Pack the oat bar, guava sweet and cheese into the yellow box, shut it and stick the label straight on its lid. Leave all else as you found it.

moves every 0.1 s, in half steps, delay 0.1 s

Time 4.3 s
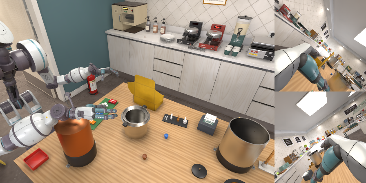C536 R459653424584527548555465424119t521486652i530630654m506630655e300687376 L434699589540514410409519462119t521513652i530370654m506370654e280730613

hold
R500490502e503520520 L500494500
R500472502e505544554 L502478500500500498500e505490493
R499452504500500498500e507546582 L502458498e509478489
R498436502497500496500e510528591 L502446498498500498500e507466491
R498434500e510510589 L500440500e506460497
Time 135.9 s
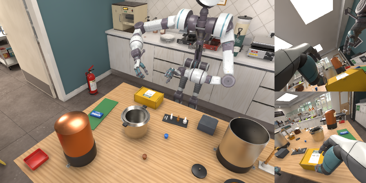C536 R517699597562567459445500417053t521521653i530595655m506595655e506634752 L569707593438540432521592534074t521489653i530395655m506395655e708706580

hold
hold
hold
hold
hold
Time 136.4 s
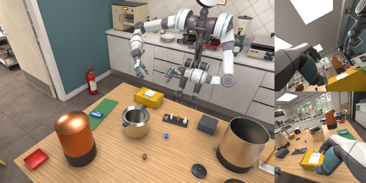C536 R517699597562567459445500417056t521520653i530596655m506596655e506634752 L569707593438540432521592534074t521489653i530395655m506395655e708706580

hold
hold
hold
hold
hold
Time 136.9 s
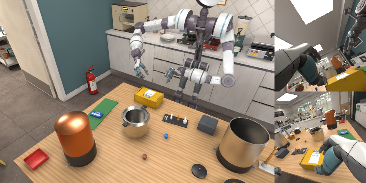C536 R517699597562567459445500417056t521520653i530596655m506596655e506634752 L569707593438540432521592534074t521489653i530395655m506395655e708706580

done
